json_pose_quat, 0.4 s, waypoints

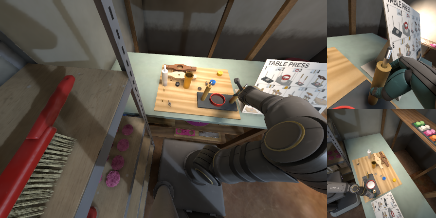R 448 -209 898, 49 14 -86, 31 -95 2, 19, tips 13 22 105, 17 54 105, 4 54 106. Base. Camera 6 167 1393, 51 6 -86, 12 -99 0
{"arm": {"position": [0.448, -0.209, 0.898], "rotation": [0.031, -0.951, -0.154, -0.265], "gripper": 0.019, "thumb": [0.013, 0.022, 0.105], "index": [0.017, 0.054, 0.105], "middle": [0.004, 0.054, 0.106]}, "base": [0.000, 0.000, 0.000]}

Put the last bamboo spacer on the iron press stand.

{"arm": {"position": [0.448, -0.210, 0.898], "rotation": [0.030, -0.952, -0.154, -0.264], "gripper": 0.025, "thumb": [0.013, 0.019, 0.105], "index": [0.017, 0.057, 0.105], "middle": [0.003, 0.058, 0.106]}}
